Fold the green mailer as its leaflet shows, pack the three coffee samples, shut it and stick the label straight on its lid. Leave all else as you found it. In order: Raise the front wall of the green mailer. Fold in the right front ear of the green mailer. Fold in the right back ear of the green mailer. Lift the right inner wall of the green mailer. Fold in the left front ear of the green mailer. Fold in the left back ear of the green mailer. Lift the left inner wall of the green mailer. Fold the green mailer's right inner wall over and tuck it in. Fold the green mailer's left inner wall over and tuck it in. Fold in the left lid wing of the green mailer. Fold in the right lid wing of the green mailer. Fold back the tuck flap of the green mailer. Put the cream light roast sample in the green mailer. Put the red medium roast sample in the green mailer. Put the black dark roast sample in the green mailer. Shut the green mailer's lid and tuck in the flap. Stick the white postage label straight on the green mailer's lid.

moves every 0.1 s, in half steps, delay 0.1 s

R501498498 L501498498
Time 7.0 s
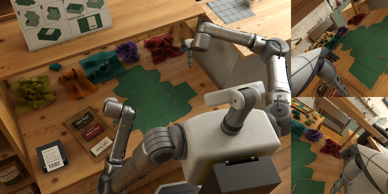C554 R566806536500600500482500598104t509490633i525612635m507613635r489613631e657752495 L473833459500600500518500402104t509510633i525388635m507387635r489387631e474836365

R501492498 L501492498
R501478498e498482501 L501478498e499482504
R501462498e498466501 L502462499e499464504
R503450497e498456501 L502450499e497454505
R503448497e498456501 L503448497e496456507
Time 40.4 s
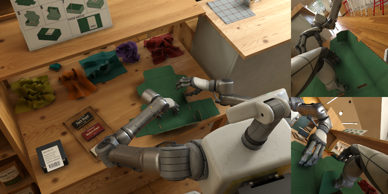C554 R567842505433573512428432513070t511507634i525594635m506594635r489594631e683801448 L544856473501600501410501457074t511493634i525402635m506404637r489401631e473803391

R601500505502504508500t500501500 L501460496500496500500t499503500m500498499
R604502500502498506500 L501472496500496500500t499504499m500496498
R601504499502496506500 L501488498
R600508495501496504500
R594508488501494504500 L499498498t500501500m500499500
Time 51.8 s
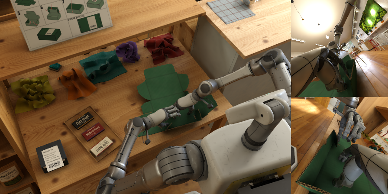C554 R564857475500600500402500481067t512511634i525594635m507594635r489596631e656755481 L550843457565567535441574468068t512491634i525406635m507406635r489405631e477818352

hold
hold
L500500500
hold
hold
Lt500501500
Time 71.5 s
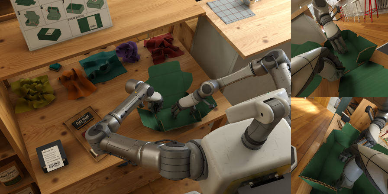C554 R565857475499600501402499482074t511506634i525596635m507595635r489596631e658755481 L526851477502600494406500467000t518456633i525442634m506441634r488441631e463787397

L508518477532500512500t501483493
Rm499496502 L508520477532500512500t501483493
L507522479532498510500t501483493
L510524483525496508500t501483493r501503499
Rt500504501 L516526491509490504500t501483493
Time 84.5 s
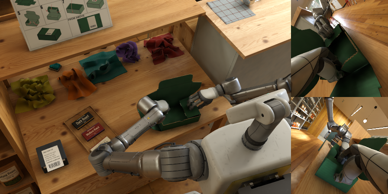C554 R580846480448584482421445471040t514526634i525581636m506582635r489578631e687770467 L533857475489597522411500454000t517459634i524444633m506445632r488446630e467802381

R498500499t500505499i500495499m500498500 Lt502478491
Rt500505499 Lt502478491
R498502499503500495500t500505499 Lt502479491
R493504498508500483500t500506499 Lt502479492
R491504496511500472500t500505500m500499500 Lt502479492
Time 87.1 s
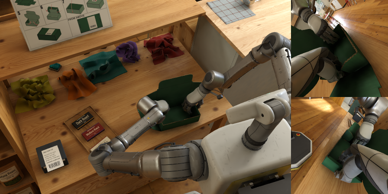C554 R580852480514599505407514465020t516535633i525571635m506571634r489575631e649732484 L532857475489597523411501454000t517459634i524444633m506445632r488446630e467802381

R501504502497500505500t500520493i499488497r500498500 Lt502479492
R503502503494500516500t500521493i499487497m500495499r500498500 Lt502479492
R507500504491500527500t500522492i499487496r500498500 Lt502479492
R509500504488500532500t500523492i498486496m500495499r500498500 Lt502479492
R509500504486500533500t500524491i498485495m500494498r500498500 Lt502478492
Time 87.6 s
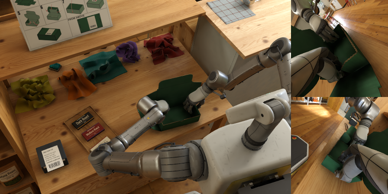C554 R580852481501600500406501465017t516537632i525570635m506570634r489573631e660738482 L532857475489597523411501454000t517459634i524444633m506445632r488446630e467802381

R507500504488500532500t499523491i498484495m500493497r500497500 Lt502478492
R505498505488500532500t499524491i498483495m500492497 Lt502478492
R507498504488500532500t499524490i498482494r500497500 Lt502478491
R507498504489500534500t499525490i498482494m499492497r500497499 Lt502479491
R507498502487500535500t499526489i498480493m499490496r500496499 Lt502479491
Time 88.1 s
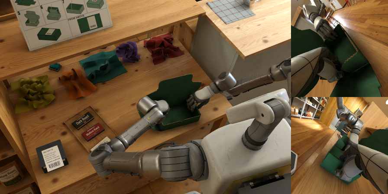C554 R581851482470595488411468467012t517540632i525569635m507569634r489569631e681760473 L532857475489597522411501454000t517459634i524444633m506445632r488446630e467802381

R507496502489500528500t499526488r500496499 Lt502479491
R502498501494500516500t499526488i498480492m500490496 Lt502478492
Rt498525489i498482493r500497499 Lt502478492
Rt498524489 Lt502478492
R498496499t497525489r500498500 Lt502478492
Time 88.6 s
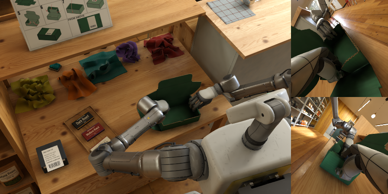C554 R582851482458589484416455468005t518543631i525564634m506565633r489567630e684767469 L533857475489597522411501454000t517459634i524444633m506445632r488446630e467802381

R498496499501500498500t497525488 Lt502478492
R495496495505500488500t497525488i498484494 Lt502478491
R490498494507500479500t497524488r500497499 Lt502478491
R488498495508500475500t496525488r500497499 Lt502478491
R488498493509498473500t495521491i498488495m500495498 Lt502478492
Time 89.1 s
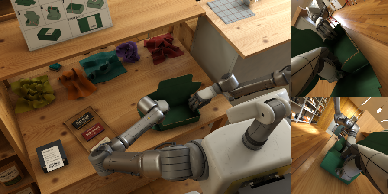C554 R582851482470595489411468467004t517543632i525563634m506564633r489565630e681761473 L533857475489597522411500454000t517459634i524444633m506445632r488446630e467802381

R488498493509498473500t494516493i498492497m500498499r500500501 Lt502478492
R487498491510500475500t496510497i499496499m500499500r500501500 Lt502478492
R487500491511500474500t499502499i500499500m500501500r500501500 Lt502478491
R487502491511500472500t500502499i501501500 Lt502478491
R487504491509498473500t500502499i501502500m500502500r500501500 Lt502478491
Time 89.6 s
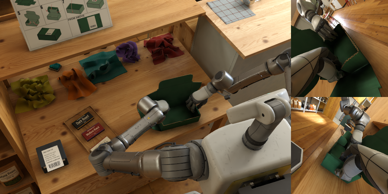C554 R581851481493600498407493465009t516537633i525562634m507563632r489565630e668745480 L533857475489597522411500454000t517459634i524444633m506445632r488446630e467802381

R488504493509498473500t501504499m500501500 Lt502478491
R490504492511500472500 Lt502479492
R492502494510500476500t500499501i499504502m500505503r500502501 Lt502479492
R495502497505500486500t500504500i499501501m500504503r500498501 Lt502479492
R498502501t501513497i499497499m500501501r500497501 Lt502479491
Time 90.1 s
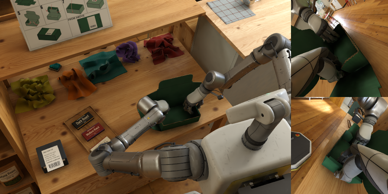C554 R579852480513599505407514465018t515532635i525565635m507567634r489566630e652733483 L533857475489597523411501454000t517459634i524444633m506445632r488446630e467802381

R501502504t503526491i498488496m500495498 Lt502479491
R503502503t503527491i498489496 Lt502479491
Rt504534485i498488495m499493497 Lt502478492
R496500501498500507500t504532485i499489495 Lt502478492
R498498501495500518500t504533485i499487494m500495498 Lt502478492
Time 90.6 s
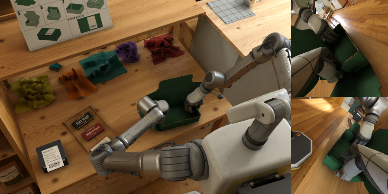C554 R580852481513599505407514465006t517538633i523558633m506561632r489563631e650732484 L533857475489597522411500454000t517459634i524445633m506445632r488446630e467802381

R502496501491500527500t503532485r500498500 Lt502478492
R505496503488500530500t503532485 Lt502478492
R505496503488500532500t503531485i497486493 Lt502478492
R505496503488500532500t503530486i497484493m499497499 Lt502478491
R505496503488500532500t503529486m499496498 Lt502478491
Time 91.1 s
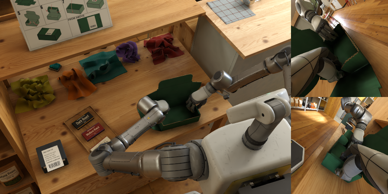C554 R581852481486599495407485465004t517541632i524561634m506561633r489562631e674751478 L533857475489597523411500454000t517459634i524444633m506445632r488446630e467802381

R505496503488500532500t503528487i498482492m499494498r500495498 Lt502478491
R505498503488500532500t502528487m500494497r500494498 Lt502478491
R505498503488500530500t502527488i496481491m500493497 Lt502478491
R505496503490500525500t502527488 Lt502479492
R502496501494500516500t502527488m500492496 Lt502479492
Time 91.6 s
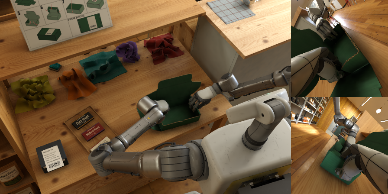C554 R582851482461591485415459468004t517542632i523562635m506563634r489562632e684766470 L533857475489597522411501454000t517459634i524444633m506445632r488446630e467802381

R502498501496500509500t502526488i498479490 Lt502479491
Rt502526488 Lt502479491
R500496500t502526488 Lt502479491
Rt502526489 Lt502479492
Rt501526489m499491495 Lt502479492
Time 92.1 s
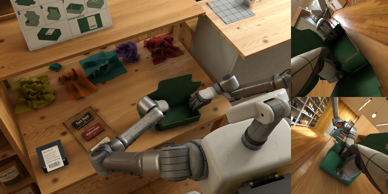C554 R582851482459590484416456468005t517541632i524562635m506562634r489562632e684768469 L533857475489597522411501454000t517459633i524444633m506445632r488446630e467803381

R499496498501500498500t501526489 Lt502478492
R498496499506500486500t501526489 Lt502478492
R495498497510500475500t501526489 Lt502478492
R493500498510500468500t501526489r500495498 Lt502478492
R493502496512500468500t501526488i498480490 Lt502478491
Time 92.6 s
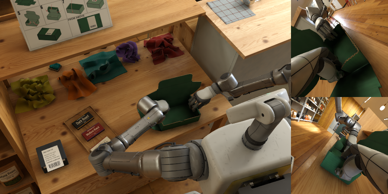C554 R582852482472595489411470466004t517541633i523561634m506562633r489561632e682762472 L533857475489597522411501454000t517459634i524444633m506445632r488446630e467803381

R493502496514500467500t501527488 Lt502479491
R493502498511500472500t501527488i498482491 Lt502479491
R498502499506500484500t501527488r500497499 Lt502479492
R500502500t500517493i497490495m500497498r500499499 Lt502479492
Rt500503499i498498500m500499500r500501500 Lt502479492
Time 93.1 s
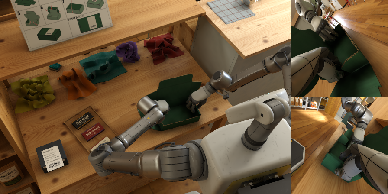C554 R581852482494600498407493465004t517540633i527559633m506560632r489560631e669746480 L533857475489597523411501454000t517459633i524444633m506445632r488446630e468803381

Rt500501500i499501501m500501501 Lt502479492
Rt500500499i500501500m500501500 Lt502479492
Rt500500499m500501500r500501500 Lt502479492
R498500501i500501499m500501499r500502500 Lt502479492
Rt500498500i500502500m500503500r500503500 Lt502479492
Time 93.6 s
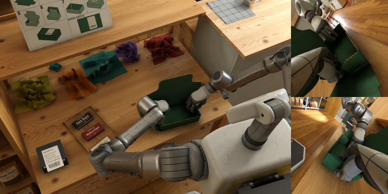C554 R581852482494600498407493465008t517538633i526562634m506562633r489561631e669747480 L533857475489597523411501454000t517459634i524444633m506445632r488446630e468803381

Rt500498500i500503500m500504500r500504500 Lt502479492
R500486500t500498500m500502500 Lt502479492
R500450500m500499500 Lt502479492
R507426502499500502500t500498501i500502501m500500501r500503500 Lt502479492
R522434511497500505500t499497501i499503501m500503502r500505500 Lt502479492
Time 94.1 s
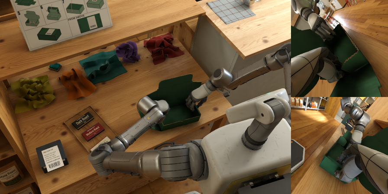C554 R581845482493600498407493465013t516535633i526565634m506564632r489565631e669743480 L533857475489597522411501454000t517459634i524444633m506445632r488446630e467803381

R529462515496500507500i499504501m501504502 Lt502479492
R521500509m501504502 Lt502479492
R509524504499500502500 Lt502479492
R501528502 Lt502479492
R500526500 Lt502479492
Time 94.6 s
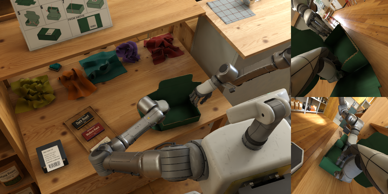C554 R585841484489599496407488465019t516532634i525568635m507568635r489570631e676739478 L533857475489597523411501454000t517459634i524444633m506445632r488446630e467803381

R502534501i499502501m500502501 Lt502479492
R502538501m500504502 Lt502479492
R505536503i499504502 Lt502479492
Ri499504503m500505503 Lt502479492
Ri500505503m500506503 Lt502479492
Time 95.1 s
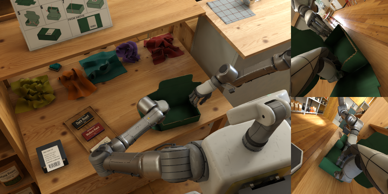C554 R584841483487599495408486465019t516532634i525567634m506567633r489570631e676742478 L533857475489597523411501454000t517459634i524444633m506445632r488445630e468802382

Lt502479492
Ri500506503m500507504 Lt502479492
Lt502479492
R502522501t500499501m501507504 Lt502479492
R498490499503502495500i499507503m501507504 Lt502479492
R485466492504506493500t499497500i499509502m501510503r500503500 Lt502479492
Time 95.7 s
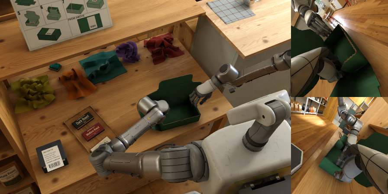C554 R585841484487599494407486465021t515532634i525569636m506569635r489570631e676740478 L533857475489597523411501454000t517459634i524444633m506445632r488446630e468803382

R461464478504510491500i500503500m500506501 Lt502478492
R445478465505514488500t500500499i501497498m500497498r500501500 Lt502478492
R435492462505516488500t500498500i501498498m499498498r500502500 Lt502479492
R438500465503516489500m500497498r500501500 Lt502479491
R448514469502514491500t499495500i500504500m500503499r500505500 Lt502479491
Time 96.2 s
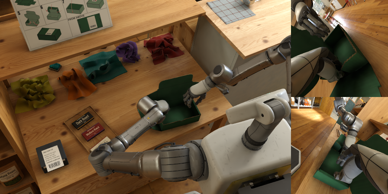C554 R573836477496600498403496475027t515529634i525573636m507574636r489573631e662730482 L533857475489597523411501454000t517459634i524444633m506445632r488446630e467803381

R460534476502510493500t500497500i500502500m500501499r500502500 Lt502479491
R479562485t499495500i500505500m500505500r500505500 Lt502479492
R494578493t500498500i500502500m500502500r500501500 Lt502479492
R501578496t499495500i500505500m500505500r500505500 Lt502479492
R501564498 Lt502479492
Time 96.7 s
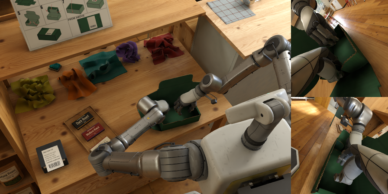C554 R566849473501600499402500481037t514524634i525578635m507578635r489578631e653742483 L533857475489597523411501454000t517459634i524444633m506445632r488446630e467803381

R499550498i500503500m500503500 Lt502479492
R500536500 L500518494t501487496i499504499
R502520499 L497508490501504502500t500498499i500501500
R504520501i500502500 L495496489503506503500t500501500i500500499m500499500
L493486489503506503500t500501500i500500499r500499500
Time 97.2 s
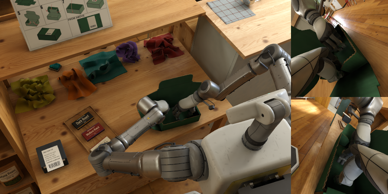C554 R566857473500600499402500481044t514520634i525580635m507580635r489581631e653748482 L532857474489597524411501455000t517460634i524443634m506444633r488445630e466802380

Rm500502501 L493474491505506503500t500499500i500501500r500500499
L493466491505506503500t500499500i500500501r500499500
Ri499503501 L495454491505504503500t500502499i500497500m500497499r500497500
L499434488502502501500t499506499i500492500m500491500r500491500
Rt500501501 L504416484t500502499i500496500m500495501r500494500
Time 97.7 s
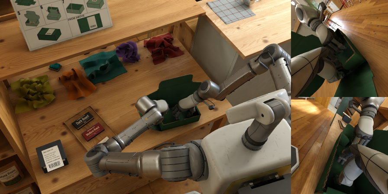C554 R566857473500600499402500481044t514520634i525580635m507580635r489581631e653748482 L530847471487595528409500459004t517462634i524442634m506442632r488442630e461797379

L505410482t499504500i501494501m500494502r500492501
Rm499503501 L497418482499502496500t499503501i501494501m500495502r500494501
Ri500503501 L478438479499504488500t499507501i501490501m500491501r500491501
Ri500503501 L456458477499506480500t499503501i500494501m500495501r500496500
L435482474498510469500t499505500i500494501m500494501r500495500
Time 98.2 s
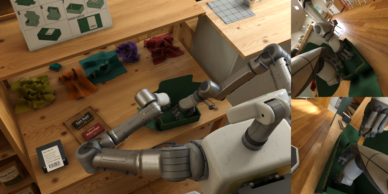C554 R566857473500600499402500481044t514521634i524581635m506581635r489581631e653748482 L529828467491595529408503461020t516468634i525432635m506432635r488431631e455788378

Rm500502501 L420496472498510463500t500502500i500498501m500498501r500498500e449434429
L413502472498510461500t499505500i500495500m500495500r500495500e461442434
Rm501502501 L412504475498510463500t500501500i500498500m500499500r500498500e476464444
L414502476498510463500t499504500i500495500m500496500r501496500
Rm501502501 L416502475500510461500t500501500i500498500m500499500r501499500
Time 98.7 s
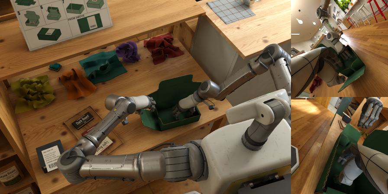C554 R566857473500600499402500481044t514520634i525581636m506581635r489581631e653748482 L508826459526593527411534470032t515473634i525425635m506426635r488425631e443774359

L416504473500510461500t499505500i500495500m500495500r500495500
Ri500504500 L422512474498510461500t500502500i500499500m500498500r500499500
L438532478499510465500t499505500i500496500m500495500r500495500
L458560483498508471500t500501500i500499500m500499500r500499500
L479590485498506478500t499504500i500495500m500496500r500495500e537560529
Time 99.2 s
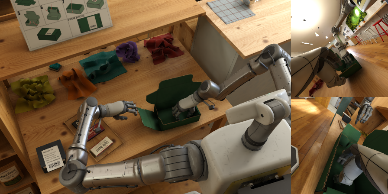C554 R566857473500600500402500481045t514520634i525581635m506582635r489581631e653748482 L490829452557579523424562478042t514478634i525420636m506420635r489420631e449786356

Ri501504501 L499598490499506482500t500501500i500499500m500499500r500499500e539558537
L520580499499504488500t499505500i500495500m500495500r500495500
L537554506498502492500t499505500m500495500r500496500
Rm500501502 L549522513
L550502515
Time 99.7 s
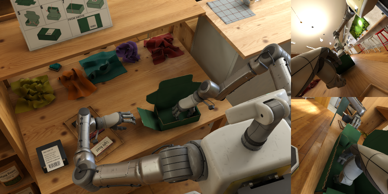C554 R566857473500600500402500481045t514520634i525581635m507581635r489581631e653748482 L494848451568570521433571480052t513483634i525415636m506415635r489415631e457797362

Rm500501501 L532496510
Rt500500499 L514498505
R504520499500500500500
L502500501
Rt500501500
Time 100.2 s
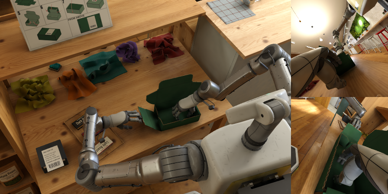C554 R565857473499600500402499481045t513519634i525580635m507581635r489581631e654749482 L499848453568571521432571479054t513485634i525414636m506414635r489414631e458798362

Rm500502501
Rt500502501
hold
Ri500505501
Ri500505500m499502501 L502500501
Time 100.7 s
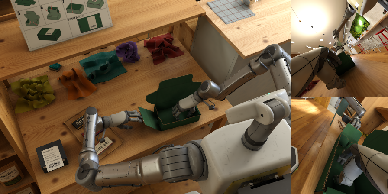C554 R565857473500600500402500481045t514520634i525581636m507581635r489581631e654749482 L500848453568571521432571479055t513485634i525414636m506414635r489414631e458798362

hold
hold
hold
L521482507
Ri500503501 L542462515
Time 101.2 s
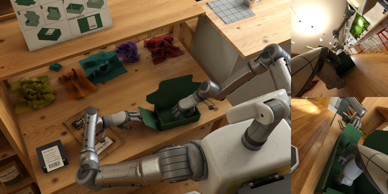C554 R565857473500600500402500481045t514520634i525582635m506581635r489581631e653748482 L501846454568571521432571479055t513485634i525414636m506414635r489414631e458798362

L553458521e493490506
Rt500502500 L557462519e495492512
L560470521
L562476520
L564486522
